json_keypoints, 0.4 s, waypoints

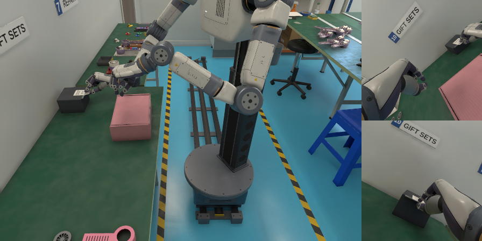R 637 -278 81, 78 -15 -60, 55 -27 79, 0, tips 15 39 125, 16 55 127, 7 43 74, -10 40 66, -22 39 59. L 576 50 222, 32 -11 -94, -77 54 -33, 0, tips 15 -38 124, 16 -56 126, 6 -43 74, -10 -40 66, -21 -39 60. Camera 780 826 671, -41 -69 -60, -86 51 0
{"right": {"points": [543.3, -259.1, 153.1, 631.8, -275.0, 73.0, 642.9, -280.4, 88.8], "thumb": [14.7, 39.3, 124.7], "index": [16.1, 55.2, 126.6], "middle": [6.5, 43.4, 74.1], "ring": [-9.7, 40.3, 66.1], "little": [-21.6, 39.4, 59.4]}, "left": {"points": [537.5, 64.0, 334.6, 568.6, 55.6, 218.6, 584.1, 44.8, 225.3], "thumb": [15.4, -37.7, 124.0], "index": [16.3, -56.5, 125.7], "middle": [6.4, -43.3, 74.4], "ring": [-9.8, -40.4, 65.9], "little": [-21.2, -39.0, 59.7]}}

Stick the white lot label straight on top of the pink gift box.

{"right": {"points": [543.8, -259.5, 152.2, 632.2, -275.4, 72.0, 643.2, -280.8, 87.8], "thumb": [15.7, 42.3, 122.7], "index": [17.0, 48.2, 123.6], "middle": [6.5, 43.4, 71.1], "ring": [-9.7, 40.3, 63.2], "little": [-20.6, 39.4, 57.4]}, "left": {"points": [541.3, 62.1, 333.6, 569.0, 51.4, 216.9, 584.3, 40.3, 223.3], "thumb": [15.5, -37.8, 123.7], "index": [16.3, -56.3, 125.7], "middle": [6.3, -43.2, 74.4], "ring": [-9.9, -40.4, 65.8], "little": [-21.0, -38.9, 59.8]}}
